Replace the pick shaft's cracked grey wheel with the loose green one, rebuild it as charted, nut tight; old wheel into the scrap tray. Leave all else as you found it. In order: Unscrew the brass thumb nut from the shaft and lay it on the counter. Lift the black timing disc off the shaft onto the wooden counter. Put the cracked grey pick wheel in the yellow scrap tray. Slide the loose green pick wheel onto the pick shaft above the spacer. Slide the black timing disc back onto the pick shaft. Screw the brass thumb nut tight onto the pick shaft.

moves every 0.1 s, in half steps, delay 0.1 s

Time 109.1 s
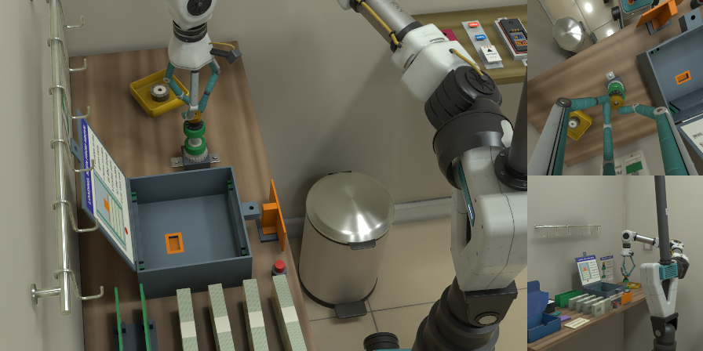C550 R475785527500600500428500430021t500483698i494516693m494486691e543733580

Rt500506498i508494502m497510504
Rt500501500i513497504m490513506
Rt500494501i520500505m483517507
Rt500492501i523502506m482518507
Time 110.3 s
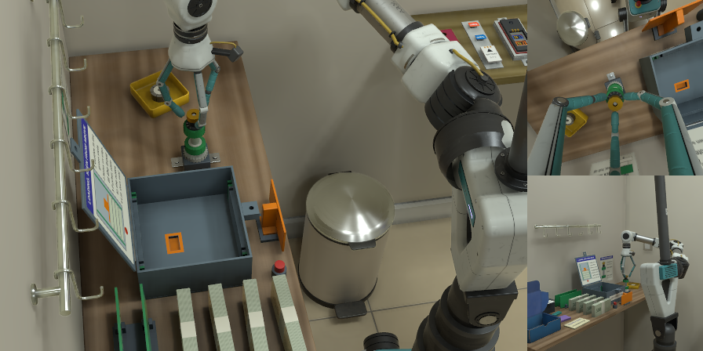C550 R475785526500600500442500418037t500475700i522512699m478512699e543733580

R503498497500382500500t500506499i496498500m504498500
R501500499500404500500i496497500e500500503
R501498499500438500500t500505500i496498500m504498500
Rt500501500
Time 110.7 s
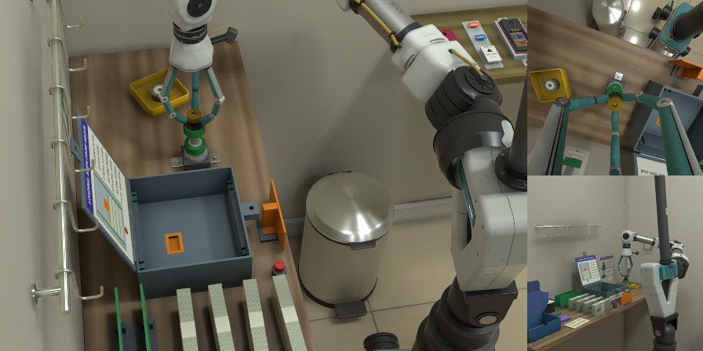C550 R475786526500600500502500400028t500480699i518510699m482511699e543734580

R503496497501488501500t500507498i490494497m509495497
Rt500514495i483489493m518490493
Rt500517494i479487491m522488491
R503496497500500500500
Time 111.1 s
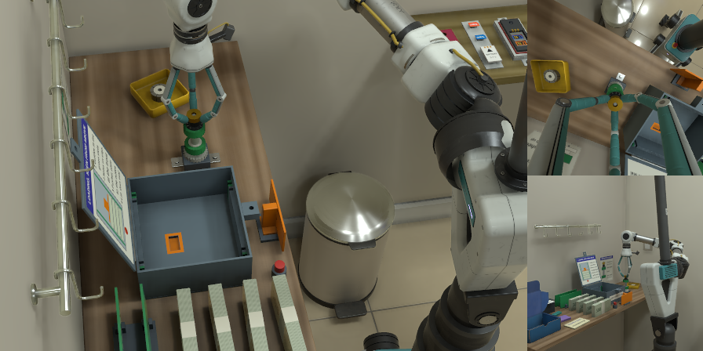C550 R475786526500600500511500401024t500482699i516509699m483509699e543733580

R501496496500510500500
R501496496500528500500m522490492
R501496496500544500500
R503496497500552500500
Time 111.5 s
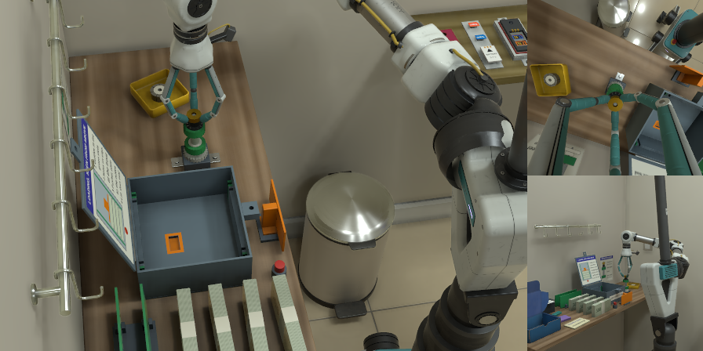C550 R475786526500600500506500400024t500483698i516508699m483509699e543733580

R503496497500546500500i478491492m520488492
Rm518486492
Ri477493492m517484492
hold
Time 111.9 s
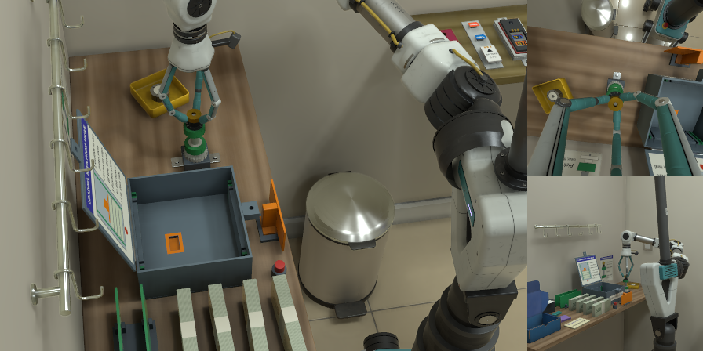C550 R475786526500600500479500402023t500483698i518506699m486512698e543733580

Ri476495492m516483492
hold
R503496497500516500500i475496492m515482492
R503496497500542500500
R503496497500552500500i475497492m515481492
R503496497500538500500
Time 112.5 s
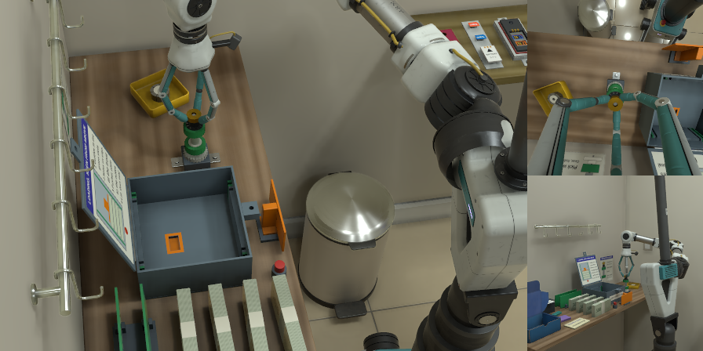C550 R475786526500600500471500404023t500483698i517506699m486512698e543733580

Ri475498492m513478492
Ri476500492m514476492
hold
Ri476501492m513475491
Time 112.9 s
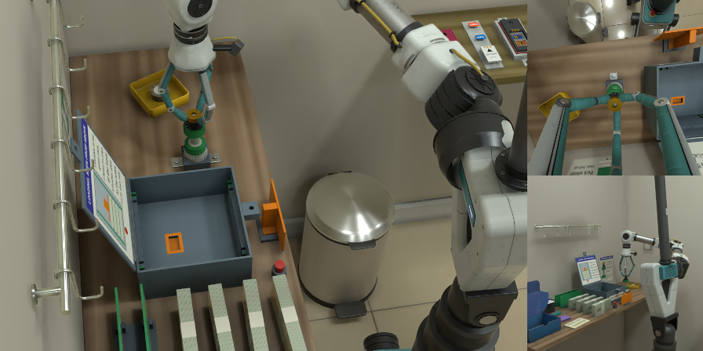C550 R476786526500600500456500410023t500483698i515506698m485513699e543733580

Rt500508498i489499497m508489497
Rt500501500i500499500m501500500
Rt500499500i501500500m499500500
Rt500499500i501501500m498500500
Rt500498500i500502500m498500500
Rt500498500i501502500m498501500
Rt500495500i504505500m496501500
Ri504506500m495499500
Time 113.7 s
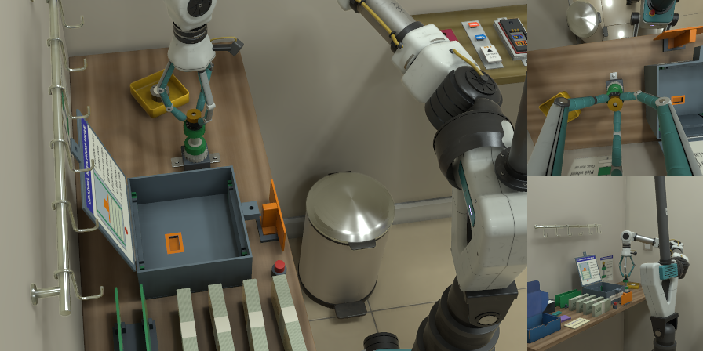C550 R475785526500600500455500411029t500479699i519507699m483514699e543733580

hold
Rt500498500
R503494497
R503486497
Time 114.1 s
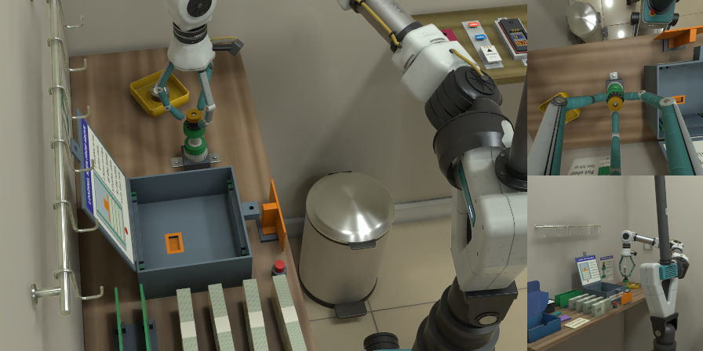C550 R475785526500600500455500411039t500475699i523513699m478514699e543733580

R503472497501500501500
R503454497m499500500
R503436497501500510500t500495500i504503500m495502500
R507422496504500521500
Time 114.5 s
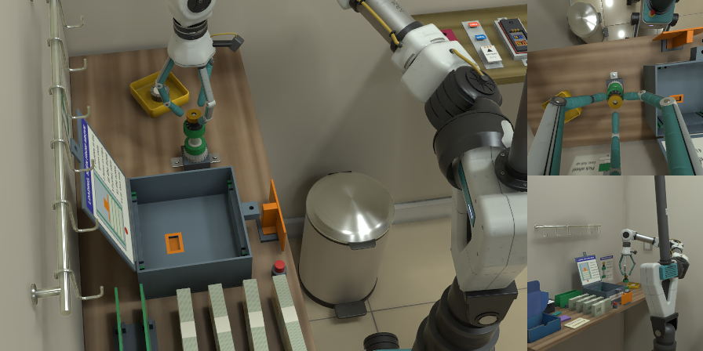C550 R475782526500600500455500411040t500474699i523513699m478514699e543732579

R510416496507500533500
R513418496508500540500e542476520
R510434496507500538500
R508454497506500534500
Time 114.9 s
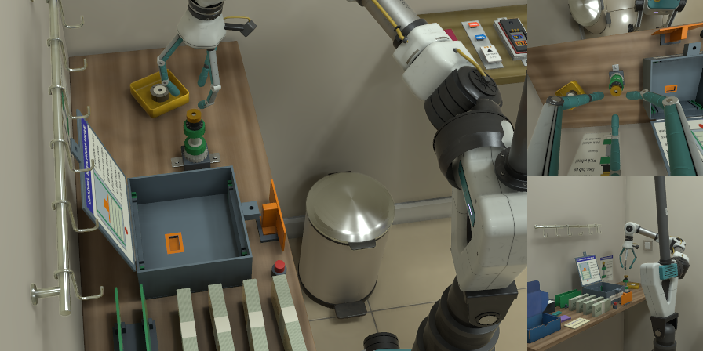C550 R475769526484599503456496410049t500469699i527516699m473516699e547727581

R506474497504500524500
hold
R503494497
hold
